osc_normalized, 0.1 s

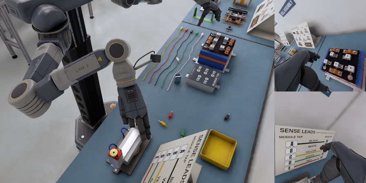R 540 -282 310, 9 2 -100, 78 -62 5, 96, tips 15 -12 123, 24 105 124, 6 106 125, -10 40 67, -21 39 59. L 442 510 231, 8 1 -100, -59 -81 -6, 96, tips 15 12 123, 21 -106 124, 4 -106 125, -13 -107 122, -28 -104 102. Base. Camera 754 -587 902, -38 52 -76, 81 59 -1

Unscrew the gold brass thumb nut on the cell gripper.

[-0.069, -0.094, -0.035, -0.040, -0.052, -0.017, -1.00, 0.000, 0.000, 0.000, 0.000, 0.000, 0.000, 0.000, 0.000, 0.000, 0.000, 0.000, 0.000, 0.000, 0.000, 0.000, -0.002, -0.002, 0.002, 0.000, 0.000, 0.000, -1.00, 0.000, 0.000, 0.000, 0.000, 0.000, 0.000, 0.000, 0.000, 0.000, 0.000, 0.000, 0.000, 0.000, 0.000, 0.000, 0.000, 0.000, 0.000]
